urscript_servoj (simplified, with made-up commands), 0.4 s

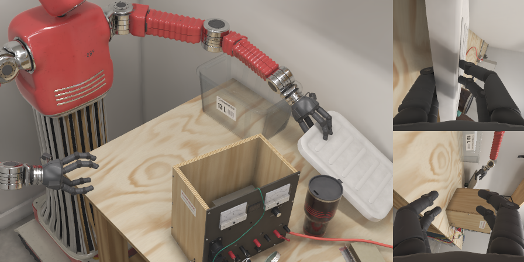R joints 11 65 -16 117 125 -41 -63, 466 -201 1044, 37 90 -24, 9 23 97, 75, tips 18 -46 146, 18 45 147, -18 45 147, -18 -45 147. L joints 90 41 -88 48 64 -35 -146, 843 472 1084, 83 14 -54, 52 17 84, 0, tips 18 5 144, 18 -7 146, -18 -8 146, -18 4 145. Torso joints 464. Camera 1563 -811 2309, -54 52 -66, 67 75 4
right: servoj([0.1947, 1.1284, -0.2729, 2.0483, 2.1842, -0.7195, -1.0986])
right: rq_move(104)
right: set_thumb([0.018, -0.046, 0.146])
right: set_index([0.018, 0.045, 0.147])
right: set_middle([-0.018, 0.045, 0.147])
right: set_ring([-0.018, -0.045, 0.147])
left: servoj([1.5674, 0.7124, -1.5337, 0.8382, 1.1112, -0.6147, -2.5462])
left: rq_move(255)
left: set_thumb([0.018, 0.005, 0.144])
left: set_index([0.018, -0.007, 0.146])
left: set_middle([-0.018, -0.008, 0.146])
left: set_ring([-0.018, 0.004, 0.145])
set_torso([0.464])

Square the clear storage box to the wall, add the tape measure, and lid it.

right: servoj([0.1937, 1.1287, -0.2723, 2.0484, 2.1846, -0.7193, -1.0990])
right: set_thumb([0.018, -0.045, 0.146])
right: set_index([0.018, 0.045, 0.146])
right: set_middle([-0.018, 0.045, 0.146])
right: set_ring([-0.018, -0.045, 0.146])
left: servoj([1.5787, 0.7247, -1.5355, 0.8672, 1.1273, -0.6676, -2.5536])
left: set_thumb([0.019, -0.028, 0.119])
left: set_index([0.018, 0.038, 0.110])
left: set_middle([-0.018, 0.041, 0.103])
left: set_ring([-0.018, -0.044, 0.092])
